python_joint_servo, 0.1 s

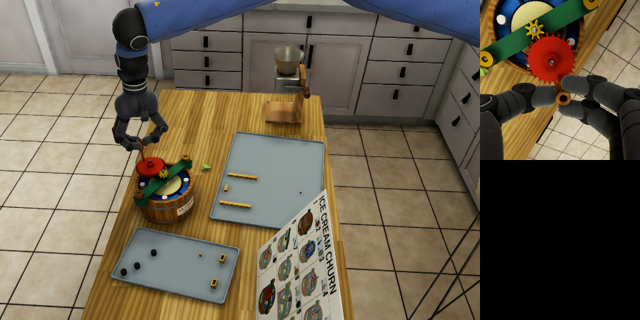R joints 101 18 -120 56 -68 24 97, 1023 -195 190, 4 5 -100, 83 56 6, 2, tips 0 -14 158, 15 11 160, -15 9 160. Torso joints 872. Base. Camera 581 627 947, 14 -73 -67, -98 -20 1
arm.servo_j([1.760, 0.308, -2.101, 0.981, -1.195, 0.420, 1.692])
arm.gripper.move(0.002)
arm.move_thumb(0.000, -0.014, 0.158)
arm.move_index(0.015, 0.011, 0.160)
arm.move_middle(-0.015, 0.009, 0.160)
torso.move(0.872)
base.move(0.000, 0.000, 0.000)

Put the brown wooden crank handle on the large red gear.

arm.servo_j([1.753, 0.312, -2.097, 0.981, -1.188, 0.418, 1.692])
arm.gripper.move(0.000)
arm.move_thumb(0.000, -0.009, 0.155)
arm.move_index(0.015, 0.004, 0.157)
arm.move_middle(-0.015, 0.005, 0.158)
